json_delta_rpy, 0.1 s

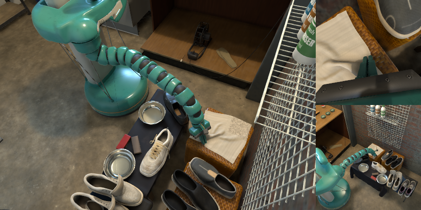R 877 -282 14, 43 -23 -87, -47 -88 0, 3. Camera 934 -781 1094, -31 47 -83, 88 47 -7

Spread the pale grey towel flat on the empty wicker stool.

{"arm": {"position": {"x": 1.6, "y": -2.5, "z": 9.0}, "grip": 0.01}}
